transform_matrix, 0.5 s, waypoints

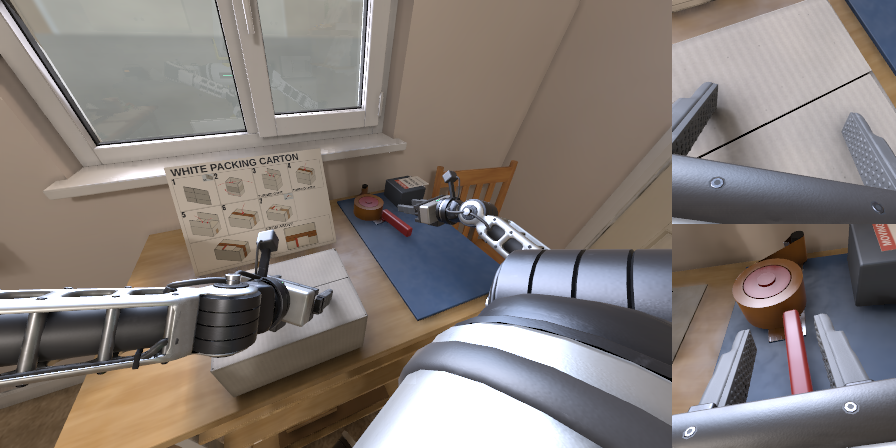R 384 -608 128, 90 -18 -41, -20 -98 0, 48. L 348 -185 140, 36 -62 -70, -86 -50 0, 100. Base. Head -42 38. Camera 104 -57 506, 59 -53 -62, -67 -74 0
right matrix: 0.399 -0.198 0.895 0.384 -0.079 -0.980 -0.181 -0.608 0.914 0.001 -0.407 0.128; gripper: 0.048
left matrix: 0.351 -0.864 0.361 0.348 -0.602 -0.504 -0.620 -0.185 0.717 0.001 -0.697 0.140; gripper: 0.100
base: 0.000 0.000 0.000
head: -0.731 0.663

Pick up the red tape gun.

right matrix: 0.400 -0.198 0.895 0.398 -0.080 -0.980 -0.181 -0.612 0.913 0.001 -0.408 0.076
left matrix: 0.360 -0.863 0.354 0.347 -0.611 -0.505 -0.610 -0.185 0.705 0.003 -0.709 0.133
